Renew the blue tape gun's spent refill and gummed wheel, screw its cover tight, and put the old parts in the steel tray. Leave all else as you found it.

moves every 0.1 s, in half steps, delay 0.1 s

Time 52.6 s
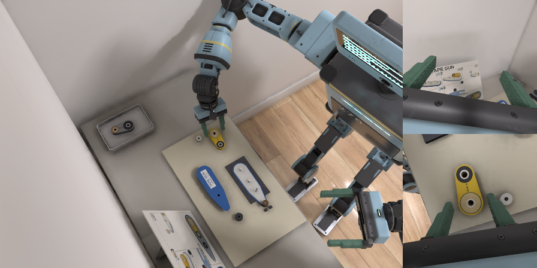C562 R506849435517592465409500458058e524768521 L564738321400508501502511599110e656799301

R500524500
hold
R500502500
hold
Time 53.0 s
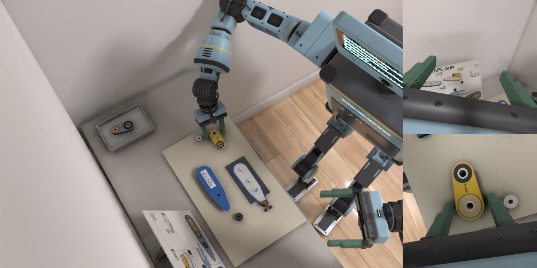C562 R506853435517592465409500458058e523770519 L564738321400508501502511599110e656799301

R500500500500500500460
R500500500500500500460
R500500500500500500460
R500500500500500500460
R500500500500498500490
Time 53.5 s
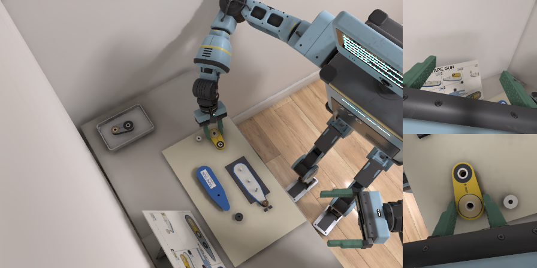C562 R506853435516592465409500458044e523770519 L564738321400508501502511599110e656799301

R500492500500500500490
R500482500501500502490
R502466499
R501450497498500501500
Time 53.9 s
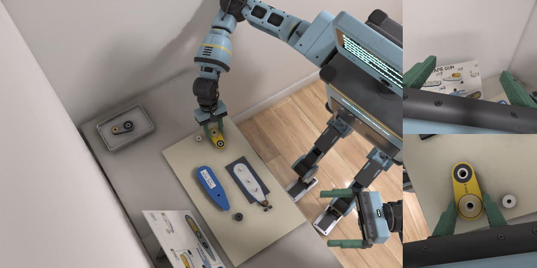C562 R507851435516593466410500457044e524769520 L564738321400508501502511599110e656799301

R511442480499498498500
R531442451499496498500
R549454423500494500500e471510465
R559474407500492500500e459520444
